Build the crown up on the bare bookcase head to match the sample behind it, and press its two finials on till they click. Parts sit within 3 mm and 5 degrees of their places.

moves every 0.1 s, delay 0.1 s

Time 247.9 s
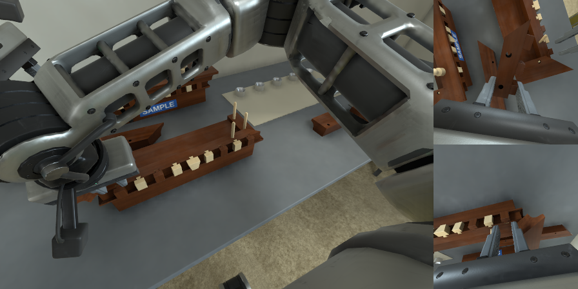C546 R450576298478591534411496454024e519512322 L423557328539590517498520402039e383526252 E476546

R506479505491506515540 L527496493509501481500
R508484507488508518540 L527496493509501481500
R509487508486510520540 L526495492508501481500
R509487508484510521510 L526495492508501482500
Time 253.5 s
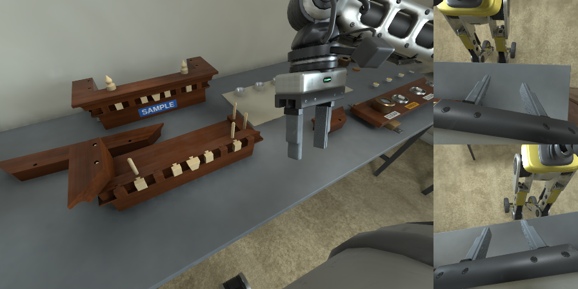C546 R540565304517588456418488444060e599532310 L425566254521594474404514476061e371538215 E476546

R527505490503486490500e507476490 L487504473495514511500e500492492
R521505493502490492500e505482492 L490504479496511508500e500493494
R513503495501493495500e503489495 L494502486497507505500e500493494
R507501497e501494497 L497501493e500494497
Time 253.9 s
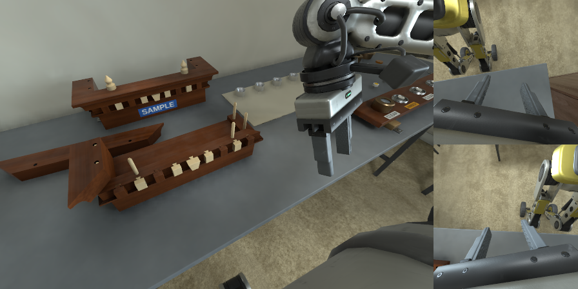C546 R550567301534587464427499431060e602524306 L420568244504594466400501492061e371535211 E476546

R502500499500499499500 L499500498500501501500
R500500500
hold
hold
B495500500
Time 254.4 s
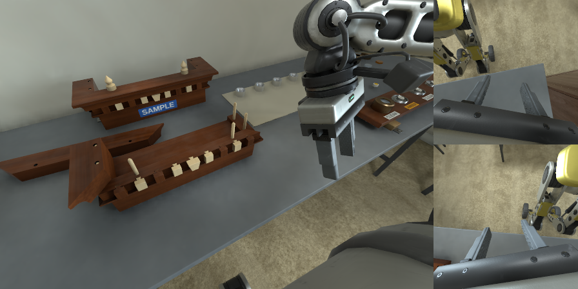C546 R550568300535587464428500431060e602524306 L420568244502594466400500493061e371534211 E476546

B485500500
B471500500
L501500498500500500500 B458500500
B448500500
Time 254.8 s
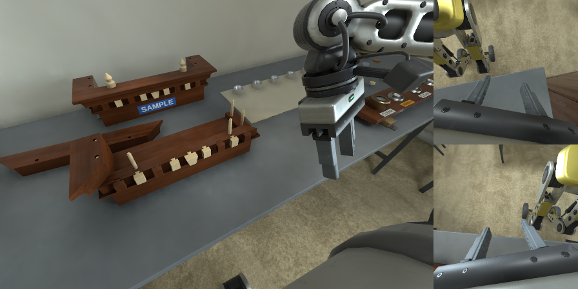C546 R550568300535586464428500431060e603524303 L420568244503594466400500493061e372534208 E476546

B443500500
B440500500
B441500500
B445500500
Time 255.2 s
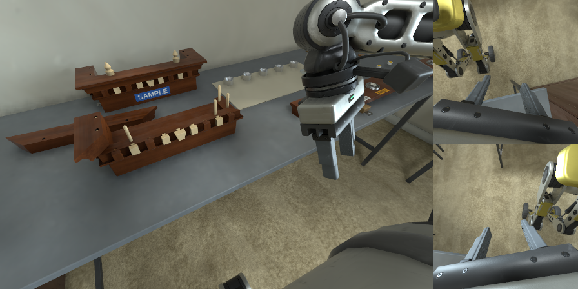C546 R550567300535587464428500431060e603524303 L420568244503594466400500493061e372534208 E476546

B453500500
B463500500
B476500500
B489500500
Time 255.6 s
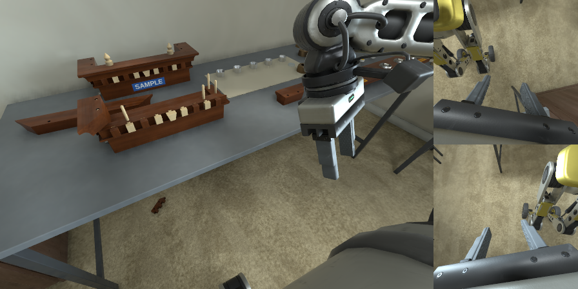C546 R550567301535587464428500431060e602524306 L420568244503594466400500493061e371534211 E476546

hold
hold
hold
hold
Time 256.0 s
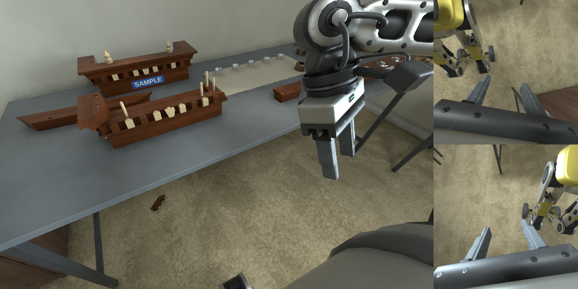C546 R550567300535587464428500431060e602524306 L420568244503594466400500493061e371534211 E476546

hold
B502500500
B511500500
B524500500
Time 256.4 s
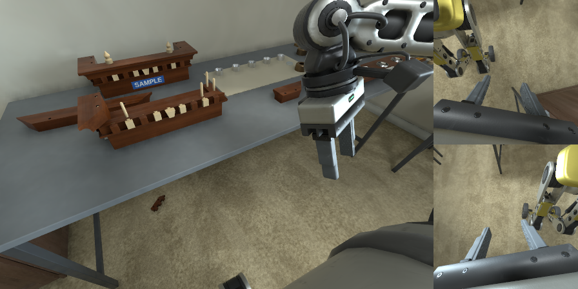C546 R550567301535587464428500431060e602524307 L420568244503594466400500493061e371534212 E476546

B537500500
B547500500
B555500500
B559500500
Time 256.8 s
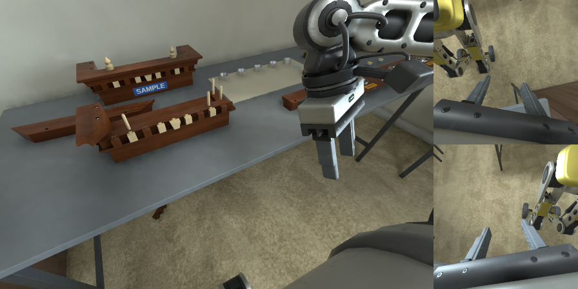C546 R550567301535587464428500431060e602524306 L420568244503594466400500493061e371534211 E476546

B560500500
B557500500
B550500500
B540500500
